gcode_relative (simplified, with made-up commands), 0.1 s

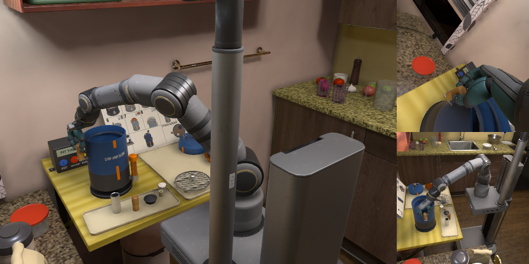R 547 280 199, 0 -1 -100, 97 26 0, 17, tips 13 22 104, 20 51 105, 5 52 105. Base. Camera -489 519 718, 74 -52 -43, -57 -82 0

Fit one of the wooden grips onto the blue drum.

G91 G1 X-0.1 Y0.1 Z1.4 A0.0 B0.0 C0.0 S2.3
M100 (thumb) -0.5 -6.9 1.5
M100 (index) 0.5 2.4 0.9
M100 (middle) 0.0 2.4 1.2
